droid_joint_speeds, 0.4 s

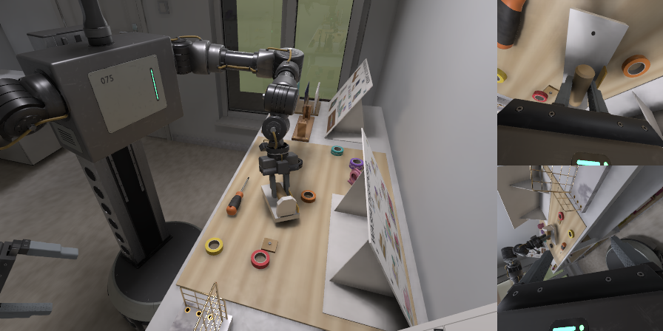R joints -33 70 48 126 -66 21 142, 378 -409 193, 42 65 -63, -17 -63 -76, 110. L joints 86 29 -95 104 -69 -14 119, 552 136 79, 22 -21 -95, 68 73 0, 29. Torso joints 677. Base. Camera 825 -440 641, -45 67 -59, 84 55 -2

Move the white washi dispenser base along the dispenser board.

[0.00, 0.00, 0.00, 0.00, 0.00, 0.00, 0.00, 0.00, -0.08, 0.00, -0.02, -0.04, 0.07, -0.08, -0.06, 0.86, 0.000, 0.000, 0.000, 0.000]
